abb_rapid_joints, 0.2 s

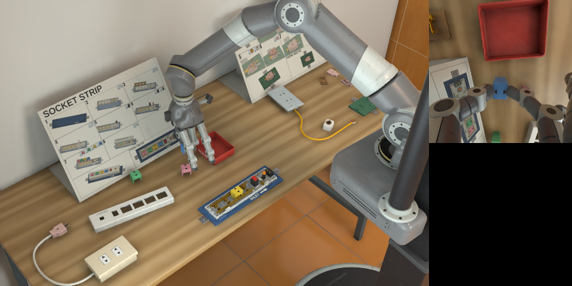R joints -17 55 18 82 -35 55 -148, 616 314 71, 0 0 -100, -100 6 0, 17, tips 0 -22 175, 30 107 170, 0 18 177, -30 105 172. Torso joints 811. Base. Camera -527 1008 1318, 60 -42 -68, -58 -82 0
MoveAbsJ [-17.5,54.7,18.2,81.7,-34.9,55.0,-148.4], vmax, fine, tool0;
g_MoveTo 16.9;
Set_thumb [0.0,-21.7,174.7];
Set_index [30.3,107.2,170.2];
Set_middle [0.0,18.5,177.4];
Set_ring [-30.3,104.7,171.6];
Set_torso [810.9];
Set_base [0.0,0.0,0.0];

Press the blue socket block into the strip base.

MoveAbsJ [-16.2,49.0,19.7,90.2,-34.2,52.3,-147.3], vmax, fine, tool0;
g_MoveTo 2.4;
Set_thumb [0.0,4.6,163.0];
Set_index [30.3,100.7,173.6];
Set_middle [0.0,-21.5,155.4];
Set_ring [-30.3,98.7,174.4];
